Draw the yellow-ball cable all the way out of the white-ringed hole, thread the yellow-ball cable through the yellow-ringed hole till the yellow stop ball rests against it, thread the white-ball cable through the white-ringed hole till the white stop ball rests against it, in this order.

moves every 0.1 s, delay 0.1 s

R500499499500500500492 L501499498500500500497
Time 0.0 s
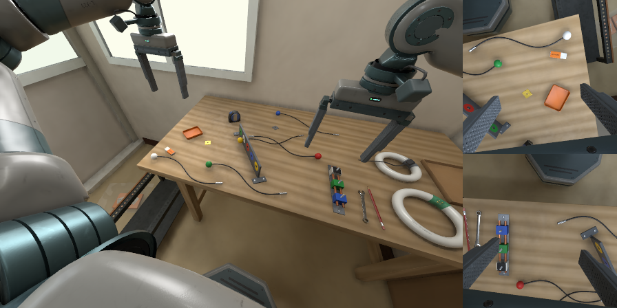C547 R572577324500600500408500539128e639531277 L445566386500600500408500539128e382515330

R498503503498502502500e497499503 L504501499500497500500
R493509510496506504483e494497506 L509505499499493501491
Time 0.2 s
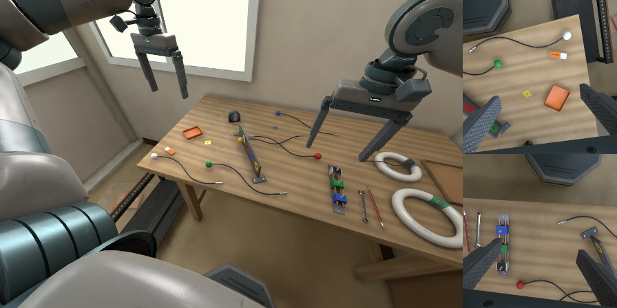C547 R572577324500600500408500539120e639531277 L445566386500600500408500539125e382515330

R486519521492512509500e489505514 L519512501497485501500
R478529534488518514483e484519523 L531520502494476502492
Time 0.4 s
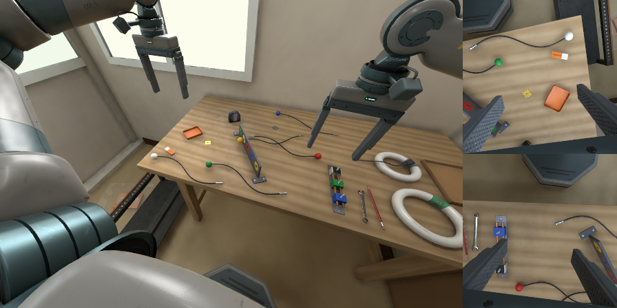C547 R570578326498600497409499543103e639531278 L446567386500600499406500535118e383515331

R472537543485523518500 L540527503492467501500
R469541548485525521482 L546531504491463501492
